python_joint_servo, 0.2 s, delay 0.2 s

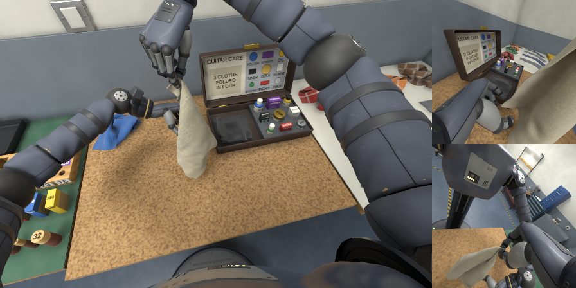R joints 89 9 -62 68 123 -107 -70, 464 23 378, -8 5 -100, -80 59 9, 0, tips 14 41 123, 17 52 124, 7 45 63, -10 43 56, -22 42 51. L joints 55 32 -63 78 114 -58 -6, 524 17 144, -55 -53 -64, -70 72 0, 26, tips 15 -18 124, 15 -76 125, 6 -44 74, -10 -41 66, -21 -39 59. Torso joints 747. Base. Head -8 55. Camera 122 -10 627, 57 -8 -82, -14 -99 0
right.servo_j([1.560, 0.156, -1.079, 1.187, 2.144, -1.874, -1.228])
right.gripper.move(0.000)
right.move_thumb(0.014, 0.041, 0.123)
right.move_index(0.017, 0.052, 0.124)
right.move_middle(0.007, 0.045, 0.063)
right.move_ring(-0.010, 0.043, 0.056)
right.move_little(-0.022, 0.042, 0.051)
left.servo_j([0.966, 0.558, -1.108, 1.357, 1.986, -1.014, -0.099])
left.gripper.move(0.026)
left.move_thumb(0.015, -0.018, 0.124)
left.move_index(0.015, -0.076, 0.125)
left.move_middle(0.006, -0.044, 0.074)
left.move_ring(-0.010, -0.041, 0.066)
left.move_little(-0.021, -0.039, 0.059)
torso.move(0.747)
base.move(0.000, 0.000, 0.000)
head.move(-0.140, 0.958)

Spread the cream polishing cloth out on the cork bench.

right.move_thumb(0.019, 0.069, 0.109)
right.move_index(0.022, 0.025, 0.108)
right.move_middle(0.006, 0.045, 0.063)
right.move_little(-0.021, 0.041, 0.051)
left.gripper.move(0.021)
left.move_thumb(0.015, -0.022, 0.124)
left.move_index(0.015, -0.072, 0.125)
left.move_little(-0.022, -0.039, 0.059)
head.move(-0.143, 0.957)
